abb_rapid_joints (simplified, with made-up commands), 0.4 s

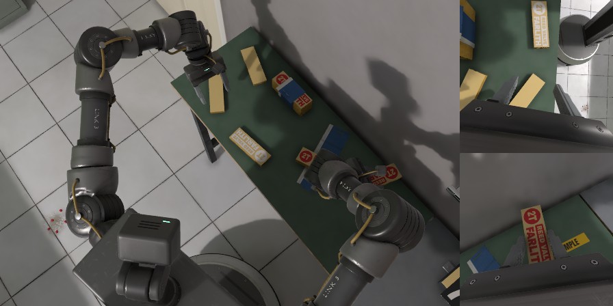R joints 111 2 -132 99 -68 -20 34, 626 -166 78, 57 -30 -77, -46 -89 0, 44. L joints 113 42 -135 81 -54 45 -158, 553 355 91, -15 -39 -91, -94 35 0, 72. Torso joints 613. Base. Camera 123 -219 1400, 22 29 -93, 65 -76 -9
T_ROB_R: MoveAbsJ [110.8,2.3,-131.7,99.4,-68.4,-19.5,33.5], v10, fine, tool0;
T_ROB_R: g_MoveTo 44.3;
T_ROB_L: MoveAbsJ [113.4,41.9,-135.2,81.1,-53.9,44.7,-157.7], v10, fine, tool0;
T_ROB_L: g_MoveTo 72.3;
Set_torso [613.0];
Set_base [0.0,0.0,0.0];

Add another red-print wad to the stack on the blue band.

T_ROB_R: MoveAbsJ [110.1,9.9,-126.6,105.7,-62.1,-28.2,13.8], v80, fine, tool0;
T_ROB_R: g_MoveTo 38.5;
T_ROB_L: MoveAbsJ [113.5,41.9,-135.2,81.2,-53.9,44.8,-157.7], v10, fine, tool0;
Set_base [0.1,0.0,0.0];
